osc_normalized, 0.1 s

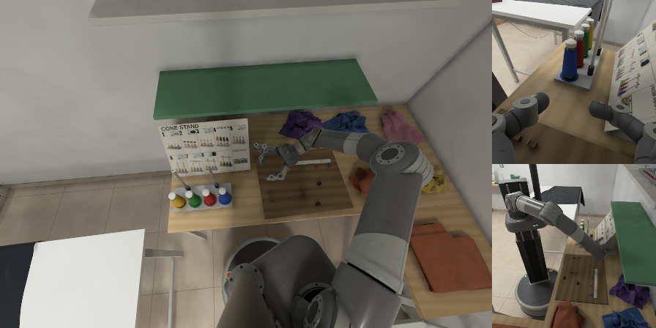R 234 483 159, -90 11 -41, 11 99 2, 52, tips 0 -46 172, 30 124 157, 0 29 160, -30 125 157. Base. Head 59 64. Camera -28 210 976, 23 37 -90, 86 -52 0

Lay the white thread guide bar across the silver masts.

[0.086, -0.013, -0.024, -0.009, -0.050, -0.013, 0.49, 0.000, 0.025, -0.016, 0.000, 0.000, 0.000, 0.000, 0.000, 0.000, 0.000, 0.000, 0.000, 0.000, 0.000, 0.000, 0.000, 0.000]
